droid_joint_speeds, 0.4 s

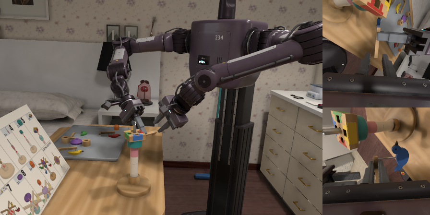R joints 78 55 -101 107 -37 16 142, 444 -62 177, 0 71 -71, 0 -71 -71, 9. L joints 95 46 -117 118 -25 8 160, 405 -13 213, 1 -70 -71, 0 -71 70, 26. Torso joints 800. Base. Camera 1032 650 520, -67 -70 -25, -73 68 4

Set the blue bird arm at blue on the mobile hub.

[0.00, 0.00, 0.00, 0.00, 0.00, 0.00, 0.00, 1.00, -0.17, -0.23, 0.03, -0.16, 0.07, -0.08, 0.03, 0.76, 0.000, 0.000, 0.000, 0.000]
